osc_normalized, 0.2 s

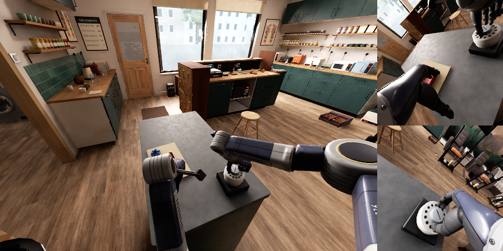R 569 -131 974, 1 0 -100, 47 -88 0, 45, tips 15 16 124, 24 77 126, 6 77 125, -10 40 66, -22 40 59. L 440 111 1011, 0 0 -100, -100 0 0, 96, tips 15 12 123, 21 -106 124, 4 -106 125, -13 -107 122, -28 -104 102. Base. Camera 122 15 1489, 83 15 -54, 17 -98 0

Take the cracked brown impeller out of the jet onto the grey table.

[0.002, 0.004, 0.003, 0.000, 0.000, -0.607, 0.05, 0.000, 0.000, 0.000, 0.000, 0.000, 0.000, 0.000, 0.000, 0.000, 0.000, 0.000, 0.000, 0.000, 0.000, 0.000, 0.000, 0.000, 0.000, 0.000, 0.000, 0.000, -1.00, 0.000, 0.000, 0.000, 0.000, 0.000, 0.000, 0.000, 0.000, 0.000, 0.000, 0.000, 0.000, 0.000, 0.000, 0.000, 0.000, 0.000, 0.000]
